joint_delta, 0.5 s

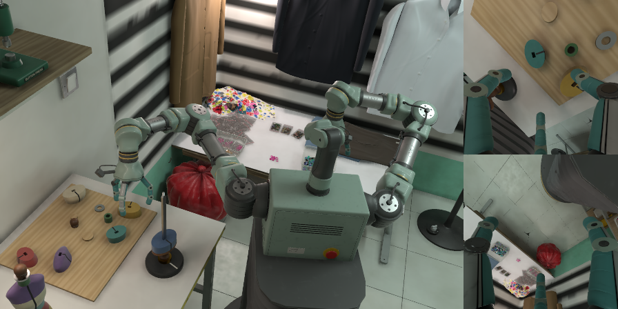R joints 117 29 -86 115 -101 117 138, 381 -95 169, 0 0 -100, 0 100 0, 142, tips 0 -82 147, 71 41 147, -71 41 147. L joints 98 23 70 116 -82 -107 124, 95 569 109, -31 -3 -95, 56 80 -21, 107, tips 0 62 146, 53 -30 147, -53 -31 147. Torso joints 172. Base. Camera -988 294 1191, 79 -3 -62, 3 -100 8

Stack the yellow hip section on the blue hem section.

R499500500502500499502500 L474462523472524523558501t500500500i501499500m499500500 B500500500
